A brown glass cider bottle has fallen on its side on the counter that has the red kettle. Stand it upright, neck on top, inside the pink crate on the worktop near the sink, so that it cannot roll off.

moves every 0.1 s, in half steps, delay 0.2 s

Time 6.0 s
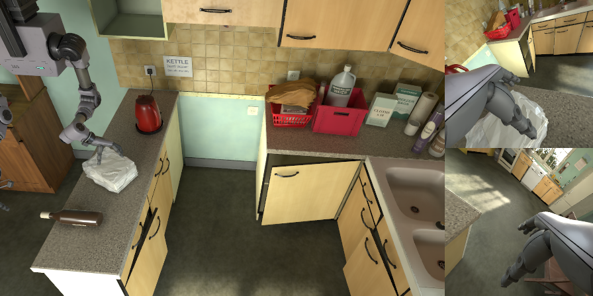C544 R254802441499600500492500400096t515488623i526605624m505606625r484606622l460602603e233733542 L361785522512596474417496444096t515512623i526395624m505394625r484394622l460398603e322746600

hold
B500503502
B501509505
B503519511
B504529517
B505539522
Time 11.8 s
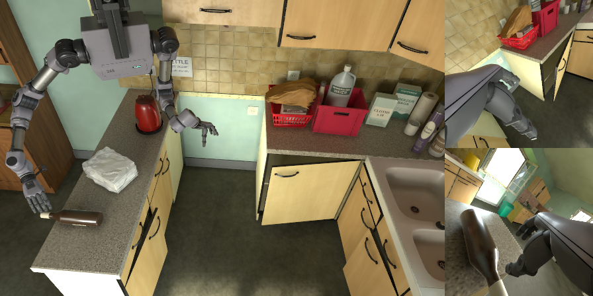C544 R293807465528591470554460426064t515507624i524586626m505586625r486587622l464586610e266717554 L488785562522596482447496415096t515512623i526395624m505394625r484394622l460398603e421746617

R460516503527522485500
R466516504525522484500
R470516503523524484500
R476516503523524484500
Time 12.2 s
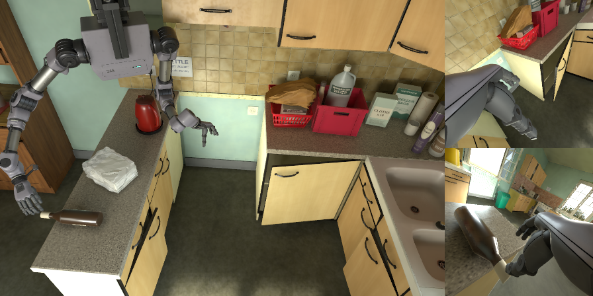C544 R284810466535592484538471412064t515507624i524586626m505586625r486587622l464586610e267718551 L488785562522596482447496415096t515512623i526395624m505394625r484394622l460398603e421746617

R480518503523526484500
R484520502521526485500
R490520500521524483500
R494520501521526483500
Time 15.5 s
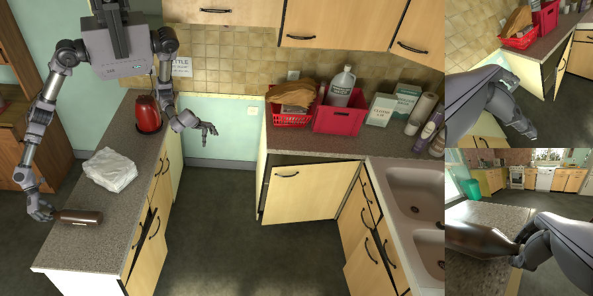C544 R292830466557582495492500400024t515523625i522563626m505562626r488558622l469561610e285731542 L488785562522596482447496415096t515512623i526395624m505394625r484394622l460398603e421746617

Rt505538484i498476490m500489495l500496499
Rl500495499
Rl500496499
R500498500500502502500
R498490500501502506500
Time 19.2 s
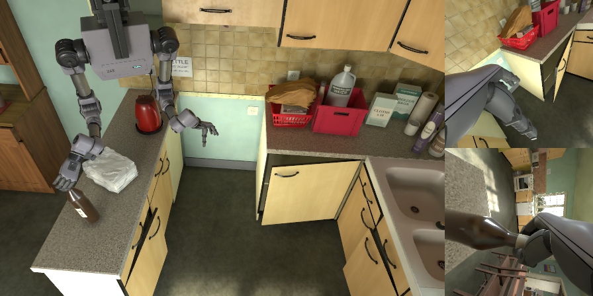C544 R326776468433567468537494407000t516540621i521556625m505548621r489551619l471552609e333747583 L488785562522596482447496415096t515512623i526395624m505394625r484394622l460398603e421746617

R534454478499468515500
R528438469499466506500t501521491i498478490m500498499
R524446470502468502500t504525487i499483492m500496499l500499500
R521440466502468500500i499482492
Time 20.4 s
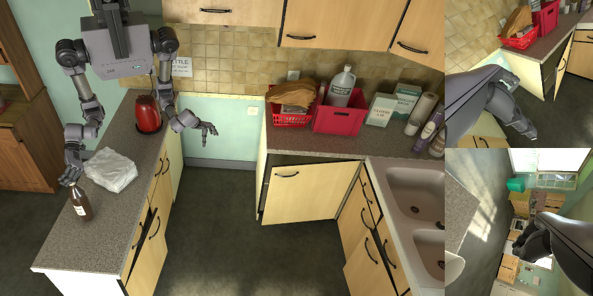C544 R341751453451557434580500440000t515541624i521552626m505550625r489551622l471552609e335749572 L488785562522596482447496415096t515512623i526395624m505394625r484394622l460398603e421746617

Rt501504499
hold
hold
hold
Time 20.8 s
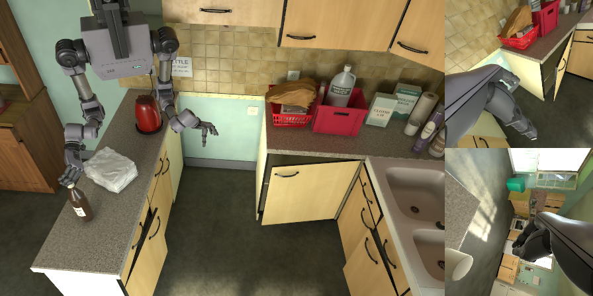C544 R341751453451557434580500440000t515542624i521552626m505550625r489551621l471552609e336748572 L488785562522596482447496415096t515512623i526395624m505394625r484394622l460398603e421746617

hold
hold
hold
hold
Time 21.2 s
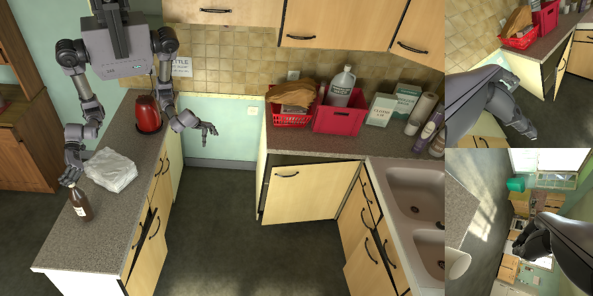C544 R341751453451557434580500440000t515542624i521552626m505550625r489551621l471552609e336748572 L488785562522596482447496415096t515512623i526395624m505394625r484394622l460398603e421746617

R499498513500498500500t500502499i500497499m500501500r500501500l500501501
R498496527t500492501i501508501m500509501r499510502l498510502
R495498542500496500500t500475501i502527502m500521501r498521502l496520502
R495498548500496500500t501471500i503529500m500528500r497531500l494530499
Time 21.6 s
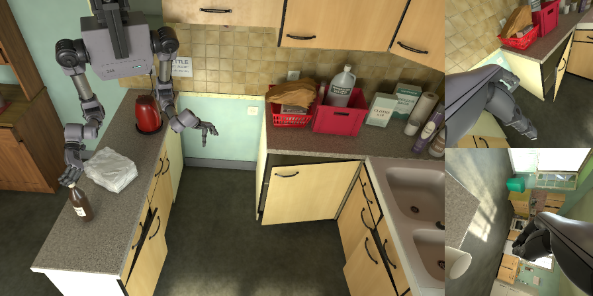C544 R341750455451557434580500441000t515542624i521552626m505551625r489551622l471553610e336748575 L488785562522596482447496415096t515512623i526395624m505394625r484394622l460398603e421746617

R496500552500496500500t500476499i502519498m500520499r498522499
R496500554500494500500i501510498m500515499
R496504556500494500500r500505499
R496508554500492500500m500504500
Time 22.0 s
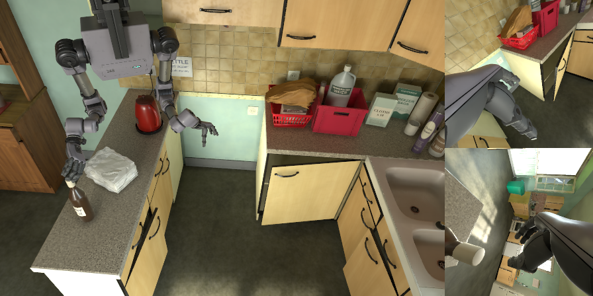C544 R341750465453557432582500443052t515513625i523580626m505579625r486581622l464583610e336746587 L488785562522596482447496415096t515512623i526395624m505394625r484394622l460398603e421746617

R498514552500492500500
R495522548500490500500
R497534540502490500500
R497542530500490500500
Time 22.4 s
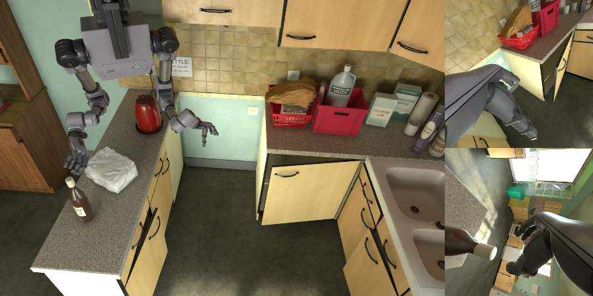C544 R340752477457557430585500448060t515509624i524584625m505584625r486585622l464584609e335741600 L488785562522596482447496415096t515512623i526395624m505394625r484394622l460398603e421746617

R496546517500492500500
R495548505500494500500
R495538497
R497530497
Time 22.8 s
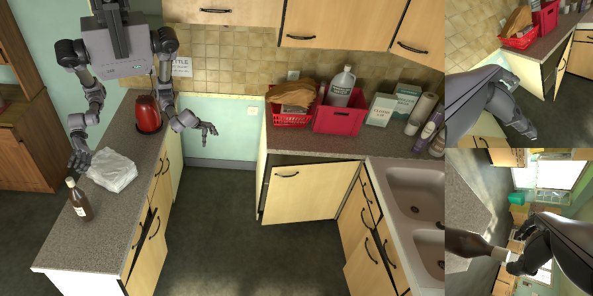C544 R339761482462557427589500454060t515509624i524584625m505584625r486585622l464584609e327739606 L488785562522596482447496415096t515512623i526395624m505394625r484394622l460398603e421746617

R500516498
hold
hold
hold
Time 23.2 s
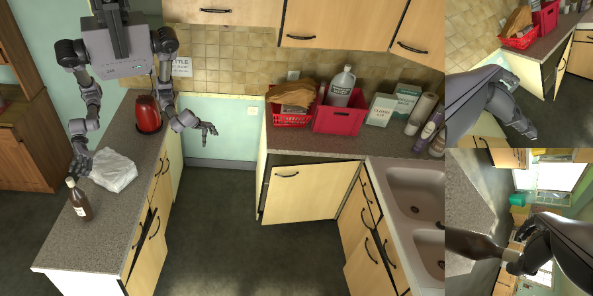C544 R339767481462557427589500454060t515509624i524584625m505584625r486585622l464584609e325739605 L488785562522596482447496415096t515512623i526395624m505394625r484394622l460398603e421746617

R495510489t500505500i500496500m500497500r500497500l501496500
R489522478t500506500i500495500m500495500r500495500l501494500
R485530471t500506500i500495500m500495500l501494500
R485534469t500504500i500495500m500495500r500495500l501494500
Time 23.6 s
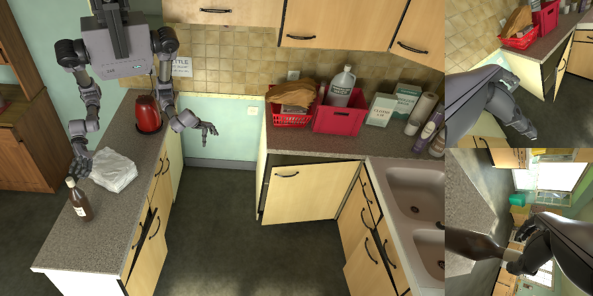C544 R338769479462557427589500454054t515513624i524581625m505582625r486582622l465581609e322740603 L488785562522596482447496415096t515512623i526395624m505394625r484394622l460398603e421746617

R485532471t500504500i500495500m500495500r500495500l501494500
R486528474t500504500i500495500m500495500r500495500l501494500
R489522480t500504500i500495500m500495500r500495500l501495500
R494518485t500504500i500495500m500495500r500495500l501495500
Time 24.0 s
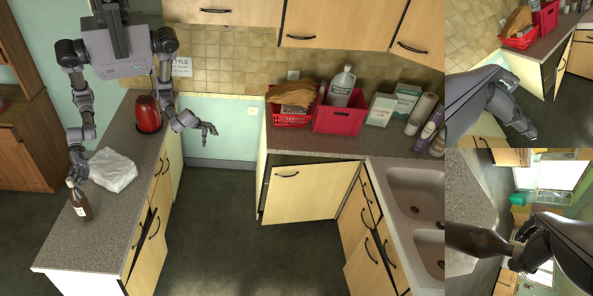C544 R334775473462557427589500454042t515518624i523575625m505575625r487576622l466573609e315741596 L488785562522596482447496415096t515512623i526395624m505394625r484394622l460398603e421746617

R496510493t500504500i500495500m500495500r500495500l501495500
Rt500504500i500495500m500495500r500495500l501495500
Rt500504500i500495500m500495500r500495500l501496500
Rt500504500i500495500m500495500r500495500l501496500
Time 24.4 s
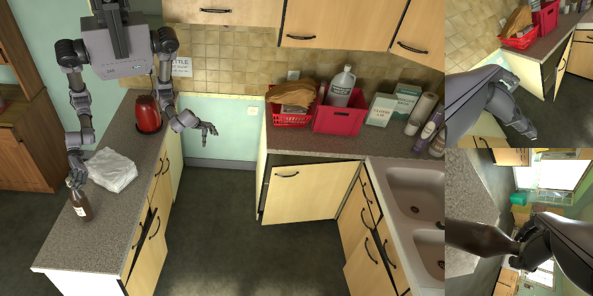C544 R333778471462557427589500454031t515523624i522569625m505569625r487570622l468567609e313742594 L488785562522596482447496415096t515512623i526395624m505394625r484394622l460398603e421746617

Rt500504500i500499500m500495500r500495500l501496500
Rt500499500m500495500r500495500l501496500
Rt500506499i500495499m500498499r501494500
Rt502520494i499487496m500495497
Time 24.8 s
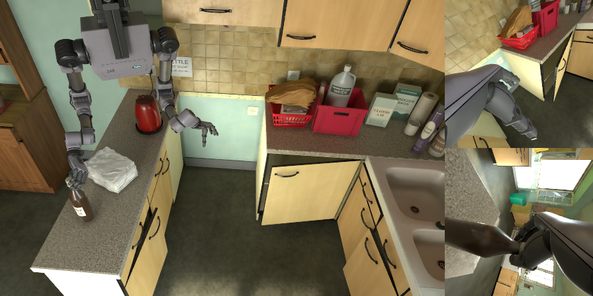C544 R334778471462557427589500454026t515525624i522567626m505564626r488564622l469562609e313742594 L488785562522596482447496415096t515512623i526395624m505394625r484394622l460398603e421746617

Rt503528491i499484495m500494497
Rt503525491m500493497
Rt503526491i499483495m500492497r500499500l500499500
Ri499482494
Rt503526491m500491497
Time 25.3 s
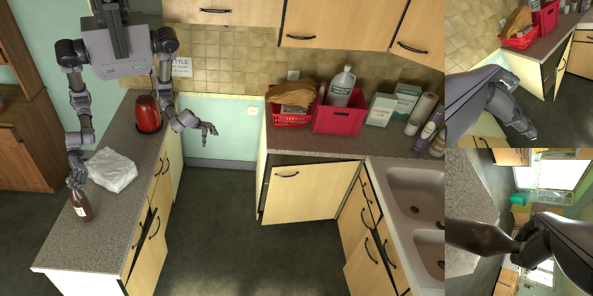C544 R334778471462557427589500454022t515528624i522566626m505564625r488560622l469561609e313742594 L488785562522596482447496415096t515512623i526395624m505394625r484394622l460398603e421746617

Rt503527490i498481494
Rt503528489
Rt503529489i498480493m500491496r500499499
R500498502t504532487i498478492m500489496
